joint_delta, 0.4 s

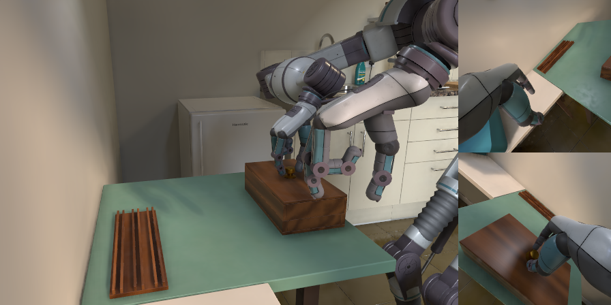R joints 89 39 -81 133 32 -89 76, 561 -2 889, 0 0 -100, 98 21 0, 18, tips 22 31 153, 23 83 155, 9 56 80. L joints 59 76 -27 115 75 -64 12, 662 419 1003, 0 0 -100, -94 34 0, 36, tips 21 -19 153, 21 -97 155, 9 -55 92. Torso joints 443. Base. Camera 940 857 1196, -23 -93 -28, -97 25 -1

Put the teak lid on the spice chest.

R510498513507519487498502t499500500i500502500m499500508 L500500500500500500500499t500500500i500500500m500500500 B500500500
